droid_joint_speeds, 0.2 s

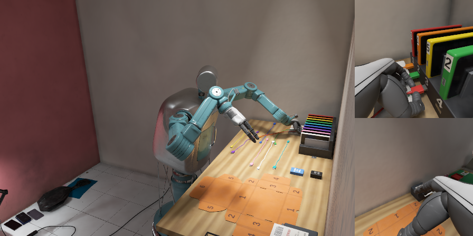R joints 106 64 -43 132 -112 114 -62, 505 -297 313, 51 35 -79, 57 -83 0, 96, tips 15 -12 123, 21 106 124, 4 106 125. L joints 116 66 -125 96 -146 67 -23, 628 521 14, 61 2 -79, 1 -100 -2, 4, tips 18 -33 106, 18 -59 108, 7 -44 68. Torso joints 156. Base. Camera 807 -1431 804, -47 81 -34, 87 49 -5

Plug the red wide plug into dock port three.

[0.00, 0.00, 0.00, 0.00, 0.00, 0.00, 0.00, 0.00, 0.000, 0.000, 0.000, 0.000, 0.000, 0.000, 0.000, 0.000, 0.000, 0.00, -0.02, 0.01, -0.01, 0.01, 0.03, 0.02, 1.00, 0.005, -0.028, -0.022, 0.006, 0.021, -0.021, 0.000, 0.000, -0.011, 0.000, 0.000, 0.000, 0.00]
